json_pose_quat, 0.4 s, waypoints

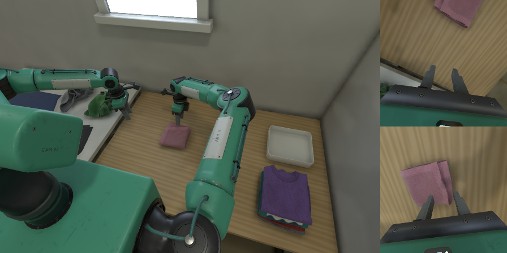R 662 1 86, -14 6 -99, 99 0 -14, 46. L 564 224 174, -1 -10 -99, -94 -33 5, 38. Base. Camera 16 -287 871, 60 22 -77, 28 -96 -5
{"right": {"position": [0.662, 0.001, 0.086], "rotation": [0.072, -0.706, -0.703, 0.031], "gripper": 0.046}, "left": {"position": [0.564, 0.224, 0.174], "rotation": [0.045, 0.816, -0.576, 0.025], "gripper": 0.038}, "base": [0.000, 0.000, 0.000]}

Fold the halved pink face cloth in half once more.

{"right": {"position": [0.663, 0.013, 0.028], "rotation": [0.049, -0.693, -0.718, 0.049]}, "left": {"position": [0.564, 0.224, 0.173]}}
